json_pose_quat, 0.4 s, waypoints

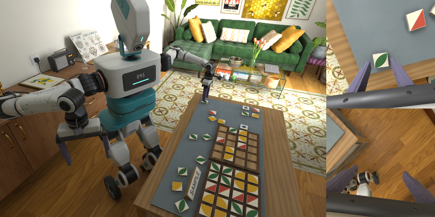R 350 -390 241, 0 0 -100, -42 -91 0, 128. L 164 574 51, 0 0 -100, 34 -94 0, 55. Base. Camera 905 -510 818, -62 55 -57, 65 76 2
{"right": {"position": [0.350, -0.390, 0.241], "rotation": [0.002, -0.976, 0.216, -0.001], "gripper": 0.128}, "left": {"position": [0.164, 0.574, 0.051], "rotation": [0.000, 0.985, 0.172, 0.002], "gripper": 0.055}, "base": [0.000, 0.000, 0.000]}

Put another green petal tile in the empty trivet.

{"left": {"position": [0.165, 0.574, 0.027], "gripper": 0.041}}
